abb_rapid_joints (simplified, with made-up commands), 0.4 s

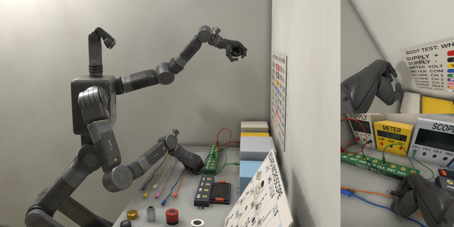R joints 17 23 -39 113 5 -68 75, 455 -67 747, 12 46 -88, 95 -32 -4, 4, tips 19 32 106, 18 59 107, 7 43 69, -10 40 61, -21 40 55. L joints 102 -2 -34 44 20 -80 44, 724 54 1258, 38 -20 -90, -91 -26 -32, 8, tips 18 -30 106, 18 -64 108, 6 -43 74, -10 -40 66, -22 -39 59. Torso joints 264. Base. Camera 267 -1493 1339, 6 98 -21, 100 -7 -5
T_ROB_R: MoveAbsJ [17.0,23.4,-39.1,112.5,5.4,-68.4,75.4], v10, fine, tool0;
T_ROB_R: g_MoveTo 4.1;
T_ROB_R: Set_thumb [18.8,32.0,105.9];
T_ROB_R: Set_index [18.3,59.2,107.1];
T_ROB_R: Set_middle [6.7,42.9,69.4];
T_ROB_R: Set_ring [-9.7,39.9,61.0];
T_ROB_R: Set_little [-21.5,39.6,55.5];
T_ROB_L: MoveAbsJ [101.6,-2.1,-33.9,44.5,20.2,-80.0,44.0], v10, fine, tool0;
T_ROB_L: g_MoveTo 8.4;
T_ROB_L: Set_thumb [17.6,-30.1,106.0];
T_ROB_L: Set_index [17.6,-64.0,108.3];
T_ROB_L: Set_middle [6.1,-43.0,74.1];
T_ROB_L: Set_ring [-9.8,-40.3,66.0];
T_ROB_L: Set_little [-21.6,-38.9,59.3];
Set_torso [263.6];
Set_base [0.0,0.0,0.0];

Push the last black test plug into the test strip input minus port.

T_ROB_R: MoveAbsJ [16.5,23.3,-39.2,112.9,4.9,-68.5,75.5], v20, fine, tool0;
T_ROB_R: g_MoveTo 29.1;
T_ROB_R: Set_thumb [15.1,15.3,106.0];
T_ROB_R: Set_index [15.8,78.3,107.1];
T_ROB_R: Set_middle [5.7,43.5,74.7];
T_ROB_R: Set_ring [-9.7,39.8,64.2];
T_ROB_R: Set_little [-21.5,39.7,58.2];
T_ROB_L: MoveAbsJ [101.7,-2.1,-33.9,44.3,20.2,-79.9,44.0], v10, fine, tool0;
T_ROB_L: g_MoveTo 8.7;
T_ROB_L: Set_thumb [17.7,-30.1,106.0];
T_ROB_L: Set_index [17.6,-63.7,107.8];
T_ROB_L: Set_middle [6.6,-43.1,74.5];
T_ROB_L: Set_ring [-9.9,-40.6,65.2];
T_ROB_L: Set_little [-21.4,-38.8,58.8];
Set_base [-0.1,-0.2,0.0];
